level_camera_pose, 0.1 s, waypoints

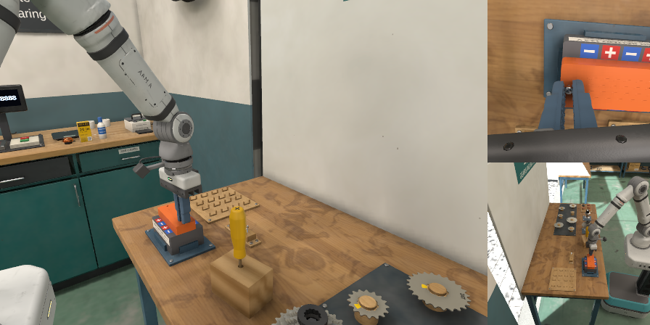R -158 350 661, 0 100 1, -69 -1 72, 8. Camera 446, -1 31 95, 100 3 0
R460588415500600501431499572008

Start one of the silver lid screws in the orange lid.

R460588415501600501490499599000
